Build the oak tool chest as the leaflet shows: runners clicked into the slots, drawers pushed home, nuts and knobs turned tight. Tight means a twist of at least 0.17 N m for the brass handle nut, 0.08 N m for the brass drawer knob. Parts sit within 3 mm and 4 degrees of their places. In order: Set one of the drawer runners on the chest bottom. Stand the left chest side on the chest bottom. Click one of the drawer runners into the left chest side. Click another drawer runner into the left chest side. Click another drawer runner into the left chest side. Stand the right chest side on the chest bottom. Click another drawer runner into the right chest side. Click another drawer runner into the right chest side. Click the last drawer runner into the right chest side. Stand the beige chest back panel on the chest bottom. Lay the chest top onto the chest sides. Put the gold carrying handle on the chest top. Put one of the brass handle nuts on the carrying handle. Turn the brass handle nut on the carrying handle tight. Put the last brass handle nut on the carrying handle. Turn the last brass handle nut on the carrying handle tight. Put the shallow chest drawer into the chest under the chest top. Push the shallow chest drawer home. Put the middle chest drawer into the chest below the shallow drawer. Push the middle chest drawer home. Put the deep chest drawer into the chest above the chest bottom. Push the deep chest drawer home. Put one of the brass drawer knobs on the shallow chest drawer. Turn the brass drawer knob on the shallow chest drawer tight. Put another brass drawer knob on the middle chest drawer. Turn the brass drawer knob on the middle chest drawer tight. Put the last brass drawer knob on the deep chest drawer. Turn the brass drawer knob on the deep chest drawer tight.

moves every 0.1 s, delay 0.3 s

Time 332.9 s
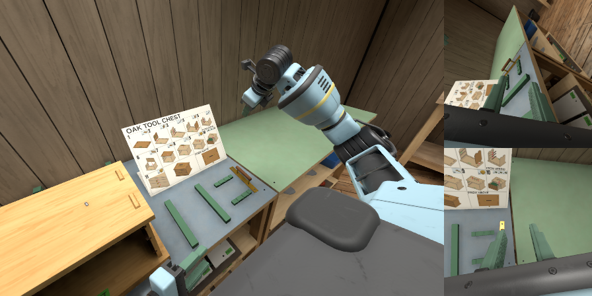C535 R526568401486582555567467566037e590564338 L491619302556525579508593465036e397599214 E461535

R505553490492506504500
R503555491491506505500
R501554492490506505500
R499554496489506506500
R496552500490505507500
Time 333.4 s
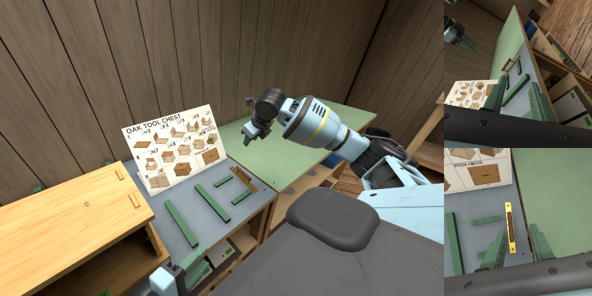C535 R529598395488589544577481561037e599569332 L491619302556525579508593465036e397600214 E461535

R495542504493503505500
R495531506497502502500
R497516505
hold
hold
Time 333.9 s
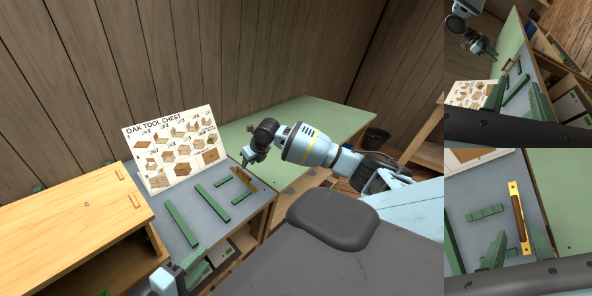C535 R529625394482594529583499555037e598578330 L490619302556525579508593465036e397599214 E461535

hold
hold
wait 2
R499500501
hold
hold
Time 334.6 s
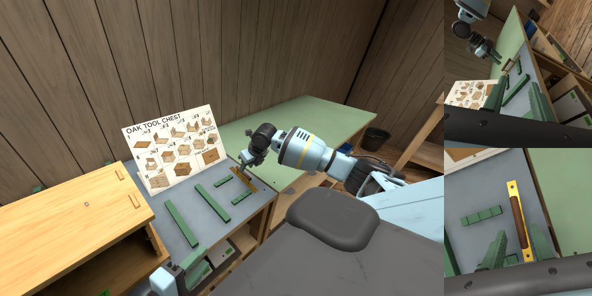C535 R528629395482594529584500554037e597580330 L491619302556525579508593465036e397600214 E461535

hold
R501507500500499500500
R501515502
R499522504
R497523506499500500500
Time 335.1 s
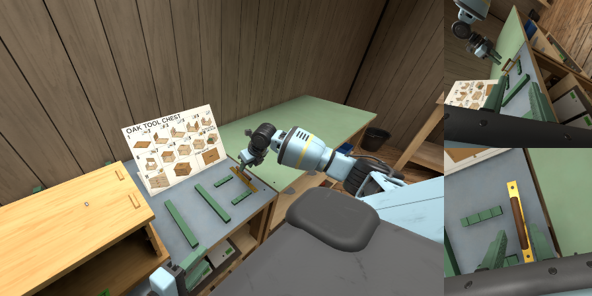C535 R528629395481594529584500555037e596580330 L491619302556525579508593465036e397600214 E461535

R497520505
R497514504
R498508502
hold
hold
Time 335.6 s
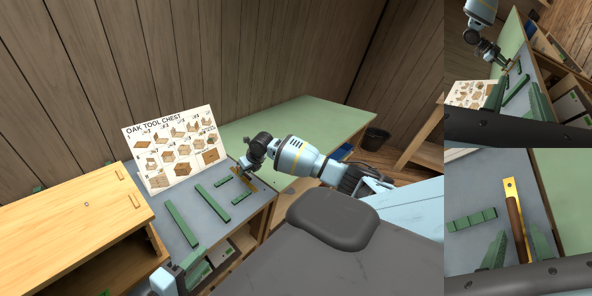C535 R527640397481594527583501555037e593585329 L491619302556525579508593465036e397600214 E461535

hold
R500500500500500499463
hold
hold
hold
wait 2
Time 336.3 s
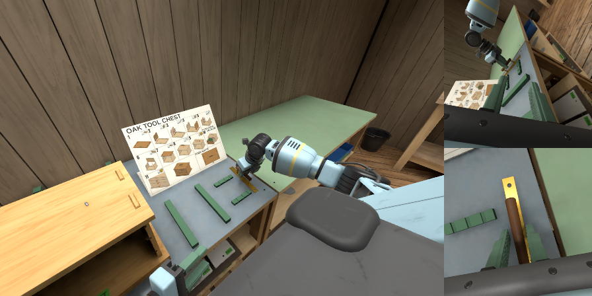C535 R526642398482594528583500555019e592586330 L491619302556525579508593465036e397599214 E461535

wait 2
E507497
E530489
E564478
E597468
E621460
E629457
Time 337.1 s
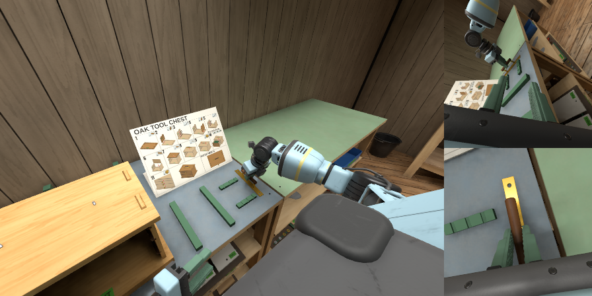C534 R537642396484594529587500550015e598586323 L495620302561525575505593464036e397600221 E465534

E620460
E596468
E560480
hold
hold
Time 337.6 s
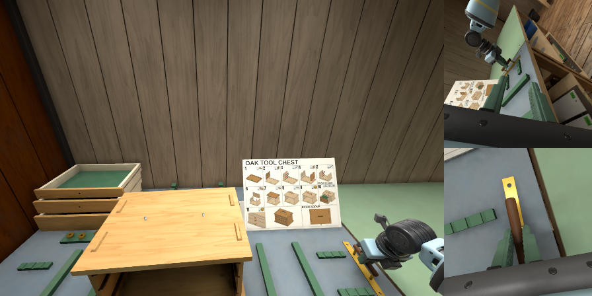C522 R629647343504594533599500489015e636591248 L540624291594525525483593468036e412605283 E501522

hold
hold
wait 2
R500487499501499500500
R500473499
R498463500500496501500
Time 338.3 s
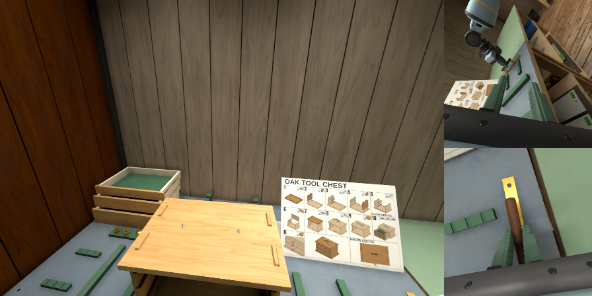C519 R645648322509594532597500474015e638592228 L550625285596525510479593471036e422606296 E510519

R492463500499492503500
R483464500498488504500
R473468500498485504500
R464469502499484504500
R459468502500485503500
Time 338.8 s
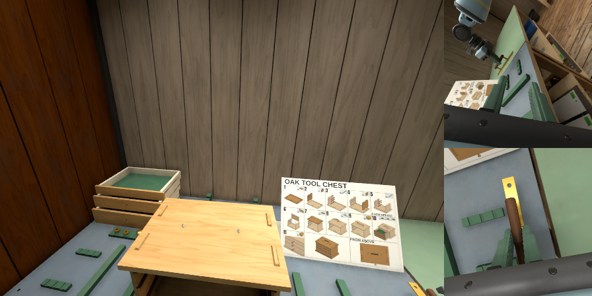C519 R644634322505595532598502481015e640587227 L550625285596525510479593471036e422606296 E510519

R455469503500486503500
R455470503500487502500
R455472504500487502500
R454473505500488502500
R454474505500488501500
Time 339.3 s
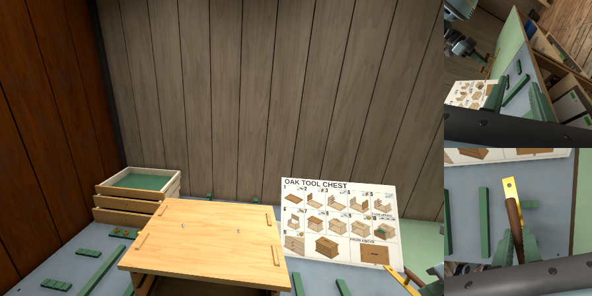C519 R624617322490595529599508509015e640585232 L550625285596525510479593471036e422606296 E510519

R453474505501488501500
R453475506501489501500
R453476507500490501500e488489530
R452476508501489501500e488483530
R453477508501489500500e487482529
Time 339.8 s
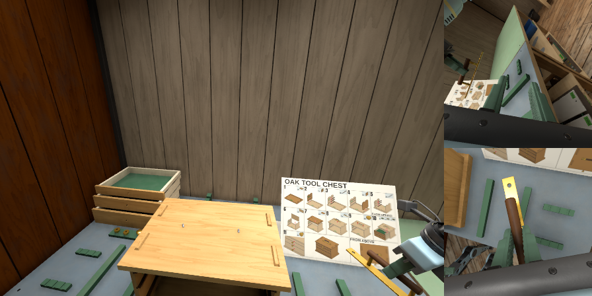C519 R599602325481595526594510532015e634585246 L550625285596525510479593471036e422606296 E510519

R453479508501489500500e484483530
R452478508501489501500e482480530
R452479509501489501500e480479529
R452480510502489500500e475482530
R452482511502489500500
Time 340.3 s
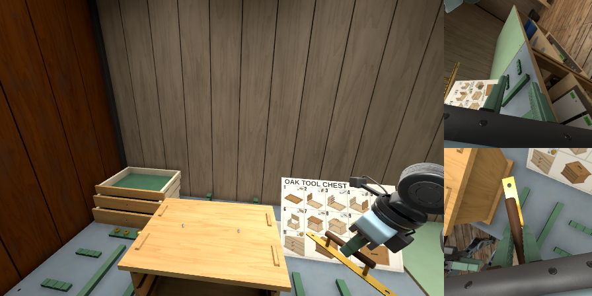C519 R573590329476594523586510550015e626577263 L550626285596525510479593471036e422606296 E510519

R451482511501488500500
R451482511501488500500e467481526
R451484512502488500500e469476523
R452485513502488500500e465478521
R452488514502487500500
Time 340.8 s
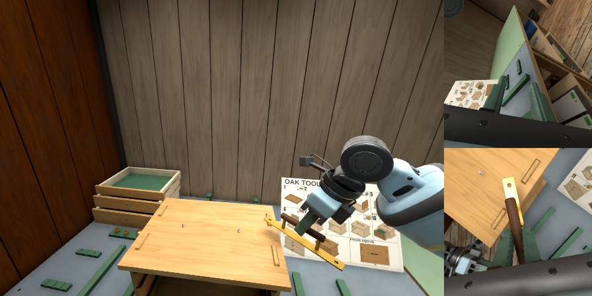C519 R547580334471594519573509568015e611568279 L550626285596525510479593471036e422606296 E510519

R450488515502486500500
R451492516502485499500
R453495516503484499500
R455498516503484499500
R461504514502483499500
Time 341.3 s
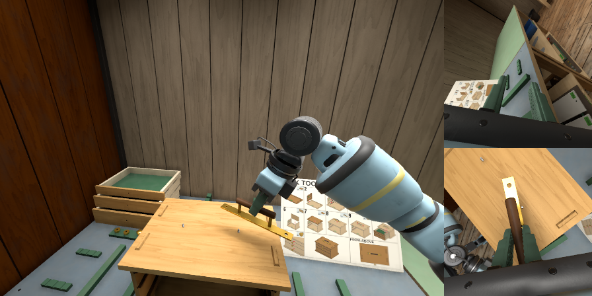C519 R520573342468594514554507584015e590558291 L550626285596525510479593471036e422606296 E510519

R468509512503483499500
R478518510503484500500
R487523507502485500500
R495527503501491500500
R499525501
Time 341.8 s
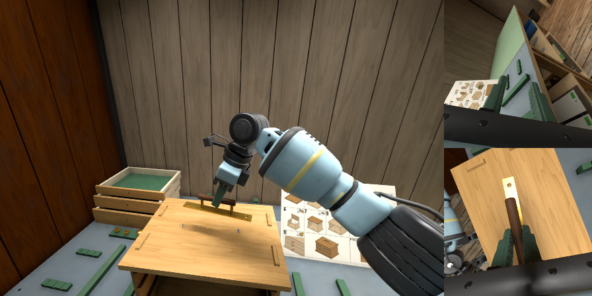C519 R497573349466594507526502597015e566552295 L550626285596525510479593471036e422606296 E510519

R500515500
R501504500500500500500
hold
hold
R501503500499500499500
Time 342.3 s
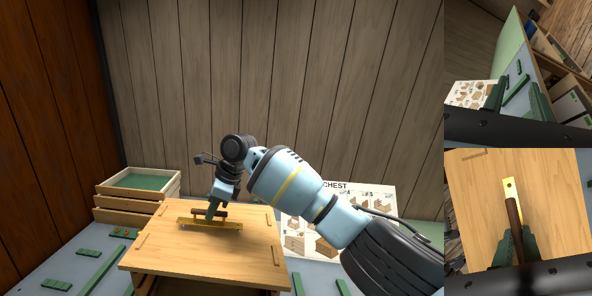C519 R493585351465594504512500599015e562558295 L550626285596525510479593471036e422606296 E510519

R503505501
R502503501499500499500
hold
hold
hold
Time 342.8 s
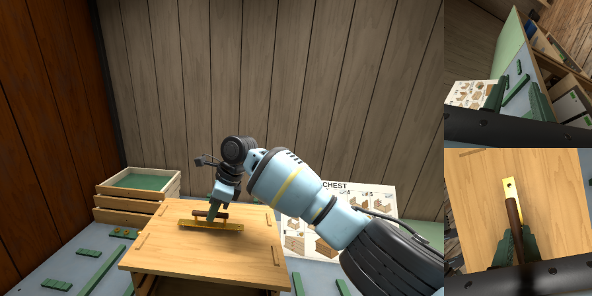C519 R494587351467594503511501599015e562558295 L550626285596525510479593471036e422606296 E510519

R500501499
R499503499
R500505500
R500505500
R500505500
R500505500
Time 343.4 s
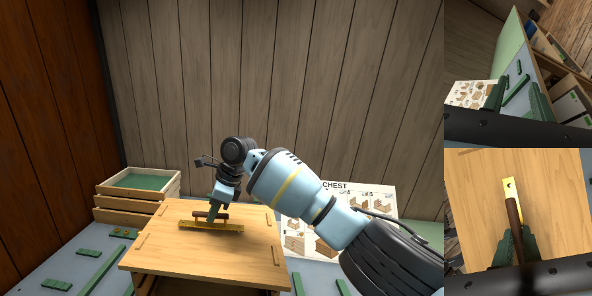C519 R494588351467594502511501599015e561558295 L550626285596525510479593471036e422606296 E510519

R500505500
R501505500
R501505500e505501500
R500500500
R500499500500500500500
